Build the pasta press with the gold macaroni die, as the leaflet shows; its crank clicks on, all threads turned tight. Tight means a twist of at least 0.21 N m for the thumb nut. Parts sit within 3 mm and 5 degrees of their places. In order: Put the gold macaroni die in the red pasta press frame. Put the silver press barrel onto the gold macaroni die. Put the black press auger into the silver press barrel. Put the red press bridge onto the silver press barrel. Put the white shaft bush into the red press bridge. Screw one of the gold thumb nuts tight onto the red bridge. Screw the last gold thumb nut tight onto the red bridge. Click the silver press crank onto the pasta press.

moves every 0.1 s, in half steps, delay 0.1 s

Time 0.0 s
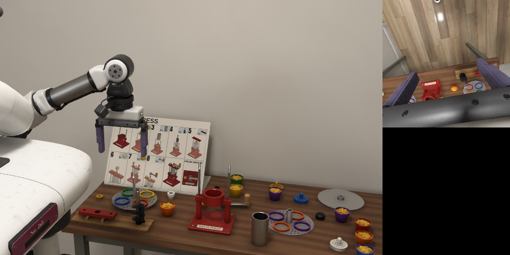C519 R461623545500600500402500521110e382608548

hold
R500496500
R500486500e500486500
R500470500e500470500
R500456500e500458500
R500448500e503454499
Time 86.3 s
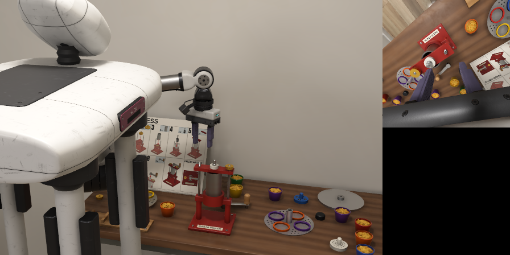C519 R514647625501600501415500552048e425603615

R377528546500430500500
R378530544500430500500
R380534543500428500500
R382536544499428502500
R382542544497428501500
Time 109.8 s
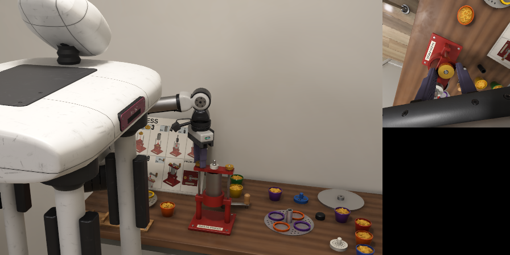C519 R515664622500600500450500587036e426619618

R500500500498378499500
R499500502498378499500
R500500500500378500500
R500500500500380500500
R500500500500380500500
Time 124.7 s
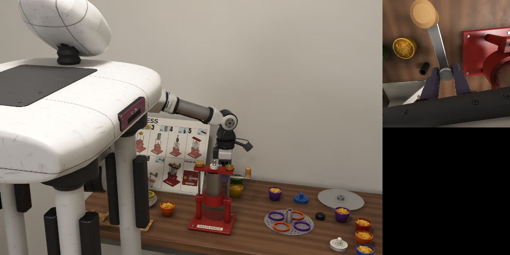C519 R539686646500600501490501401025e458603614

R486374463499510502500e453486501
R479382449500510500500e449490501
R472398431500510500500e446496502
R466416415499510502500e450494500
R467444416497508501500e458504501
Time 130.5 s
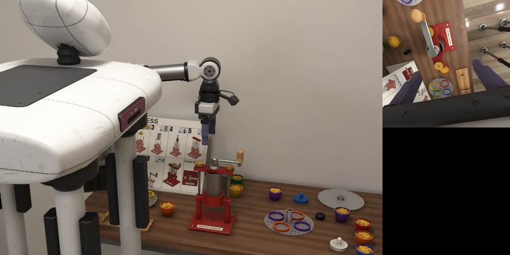C519 R520636610500600500476500403103e431591611

R486498483
R496500494
hold
hold
hold
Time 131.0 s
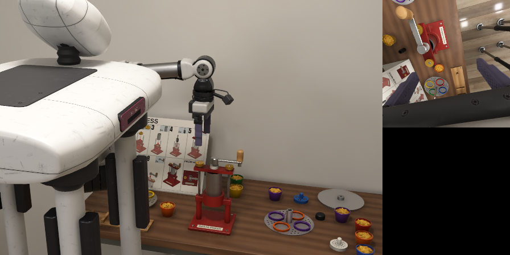C519 R517634605500600500476500403110e428590610

hold
hold
hold
hold
hold
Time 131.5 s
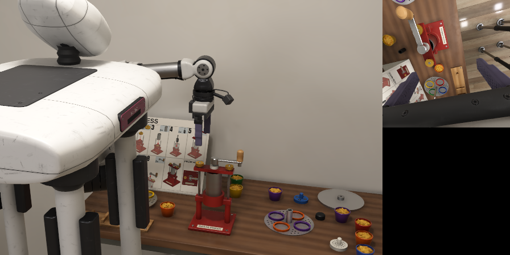C519 R517634605500600500476500403110e428590610

done
